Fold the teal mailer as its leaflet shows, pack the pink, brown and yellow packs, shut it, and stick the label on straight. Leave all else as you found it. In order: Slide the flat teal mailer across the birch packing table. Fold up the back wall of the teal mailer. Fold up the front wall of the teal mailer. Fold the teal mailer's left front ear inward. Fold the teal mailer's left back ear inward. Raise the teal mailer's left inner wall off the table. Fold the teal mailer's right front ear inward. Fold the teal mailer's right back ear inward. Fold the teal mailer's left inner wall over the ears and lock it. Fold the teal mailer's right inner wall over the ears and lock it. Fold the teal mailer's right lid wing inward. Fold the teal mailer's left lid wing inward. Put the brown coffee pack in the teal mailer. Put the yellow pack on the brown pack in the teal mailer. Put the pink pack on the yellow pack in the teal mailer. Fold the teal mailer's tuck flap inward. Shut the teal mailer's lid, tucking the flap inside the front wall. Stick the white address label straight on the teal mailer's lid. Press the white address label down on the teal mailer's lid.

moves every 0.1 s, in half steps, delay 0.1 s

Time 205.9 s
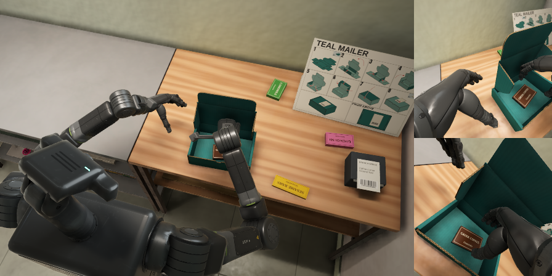C562 R507769394500600500507500600073t515503625i521590626m504591625r487591622l473590609e532760307 L464758412549584478460500409096t515512623i521394624m504394625r487393621l472396602e363751375

R538498414500514500500t500501500m500498500r500499500
R550498411500514500500t500501500i500499500m500499500r500499500
R564498424500516500500t501505500i500497500m500497500
R578498441500516500500t500501500i500499500m501500500
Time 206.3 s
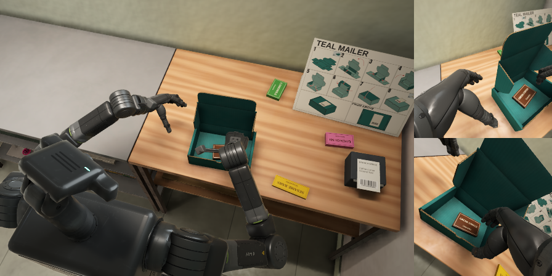C562 R514769379500600500516500599067t515506625i521588626m504588625r487588621l473586610e537760294 L464758412549584478460500409096t515512623i521394624m504394625r487393621l472396602e363751375

R591498456500516500500t500505500i500497500m500498500r500499500
R599498467500514500500t500498500i499500500m500499500
R605500469498516499500m500499500
R607502468498516499500i500501500
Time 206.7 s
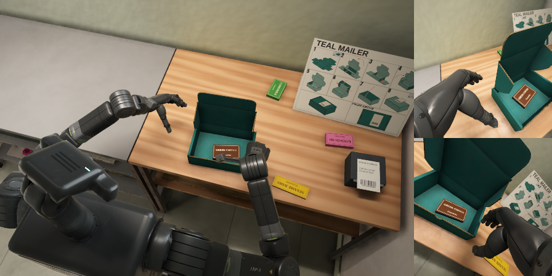C562 R532769371500600500526500597062t515509625i521586626m504586625r487587621l473586610e542756280 L464758412549584478460500409096t515512623i521394624m504394625r487393621l472396602e363751375

R606502466501516498500
R604504462501516498500
R602504461501516498500
R603506459498516499500
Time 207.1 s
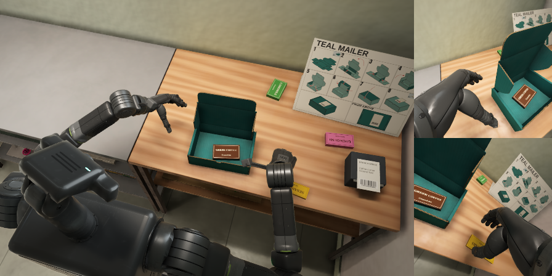C562 R553770364500600500536500593064t515507625i521586626m504586625r487587621l473586610e545751269 L464758412549584478460500409096t515512623i521394624m504394625r487393621l472396602e363751375

R581504467500512500500
R544500481
R511498494
hold
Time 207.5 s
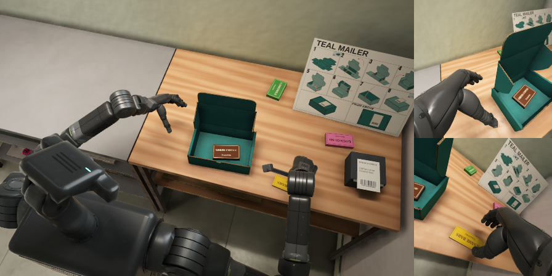C562 R566771359499600501542500591064t515507625i521586626m504586625r487587621l473586610e546749263 L464758412549584479460500409096t515512623i521394624m504394625r487393621l472396602e363751375

hold
R497498501
hold
R497516501
R497548501
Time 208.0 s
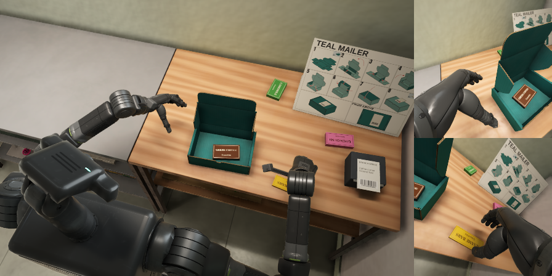C562 R566771359500600500542500591064t515507625i521586626m504586625r487587621l473586610e546749263 L464758412549584478460500409096t515512623i521394624m504394625r487393621l472396602e363751375

R497574501
R497576501
R498566499
R498554499
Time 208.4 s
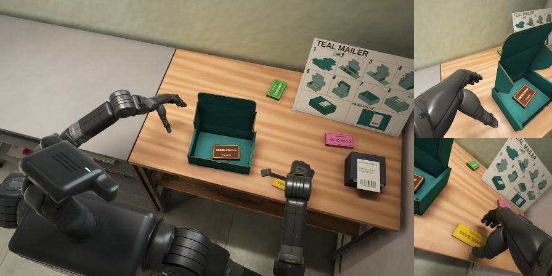C562 R566783359500600500542500591064t515507625i521586626m504586625r487587621l473586610e542753262 L464758412549584479460500409096t515512623i521394624m504394625r487393621l472396602e363751375

R498546499499498497500
R497538501
R497528501
hold
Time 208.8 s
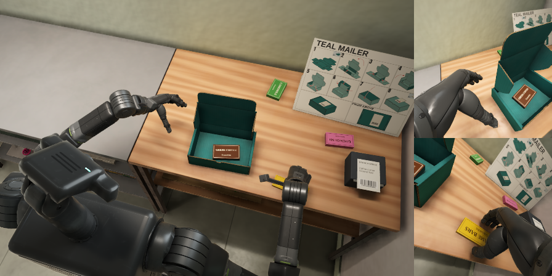C562 R566792359501600500541500591064t515507625i521586626m504586625r487587621l473586610e539756261 L464758412549584479460500409096t515512623i521394624m504394625r487393621l472396602e363751375

hold
hold
Rt500502500i500498500m500497500r500497500l500502499
Rt500504500i500496500m500495500r500495500l500500499
Rt500504500i500496500m500495500r500495500l499500499
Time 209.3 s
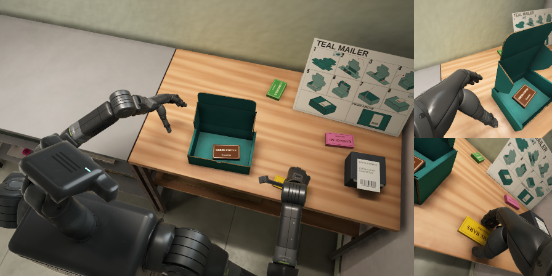C562 R566794359501600500541500591062t515508625i521585626m504585625r487586621l473585610e538756261 L464758412549584479460500409096t515512623i521394624m504394625r487393621l472396602e363751375

Rt500504500i500495500m500495500r500495500l499502499
Rt500504500i500495500m500495500r500495500l499503498
Rt500504500i500495500m500495500r500495500l499503498
Rt500504500i500495500m500495500r500495500l499508498
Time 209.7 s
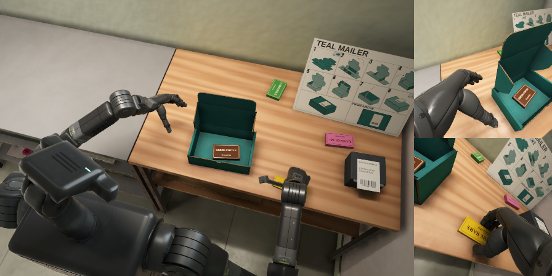C562 R566794359501600500541500591051t515513625i521579626m504578626r487579621l473583611e538756261 L464758412549584478460500409096t515512623i521394624m504394625r487393621l472396602e363751375

Rt500504500i500495500m500495500r500495500
Rt500504500i500495500m500495500r500495500
R498498499t500504500i500494500m500494500r500495500
Rt500501500i500499500m500499500r500494500
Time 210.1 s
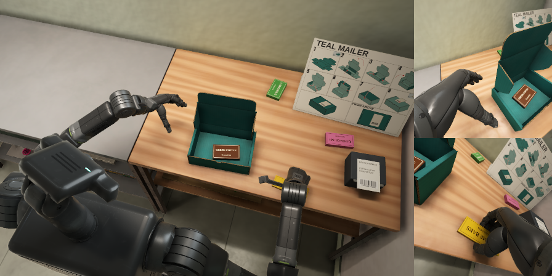C562 R566794359501600500541500591043t515516625i521574626m504573626r487573621l472590609e538756261 L464758412549584478460500409096t515512623i521394624m504394625r487393621l472396602e363751375

Rt500506499i500498499m500499499
Rt500511498i500497499m500499499r500499500
Rt500514498i500495499m500498499r500499500
R498494499
